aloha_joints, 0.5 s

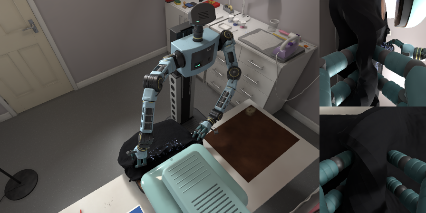R joints -60 129 -17 65 -42 34 -15, 381 -704 839, -4 -37 -93, -100 9 1, 35, tips 18 -28 130, 19 24 129, -19 23 129, -19 -28 130. L joints 62 -15 -119 46 -113 -23 13, 448 -302 836, 22 -96 -19, 4 -19 98, 0, tips 18 0 128, 19 -16 129, -19 -18 130, -19 0 128. Torso joints 694. Camera 996 -824 1991, -59 31 -74, 53 85 -7
[1.076, -0.268, -2.078, 0.811, -1.972, -0.397, 0.226, 0.00, 0.018, 0.000, 0.128, 0.019, -0.016, 0.129, -0.019, -0.018, 0.130, -0.019, 0.000, 0.128, -1.043, 2.257, -0.292, 1.133, -0.729, 0.598, -0.268, 0.32, 0.018, -0.028, 0.130, 0.019, 0.024, 0.129, -0.019, 0.023, 0.129, -0.019, -0.028, 0.130, 0.694]

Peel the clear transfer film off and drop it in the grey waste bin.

[1.076, -0.274, -2.083, 0.800, -1.975, -0.399, 0.236, 0.00, 0.018, -0.015, 0.118, 0.019, 0.012, 0.114, -0.019, 0.012, 0.114, -0.019, -0.025, 0.110, -1.076, 2.253, -0.271, 1.106, -0.725, 0.610, -0.274, 0.27, 0.018, -0.023, 0.130, 0.019, 0.022, 0.130, -0.019, 0.018, 0.129, -0.019, -0.025, 0.130, 0.694]
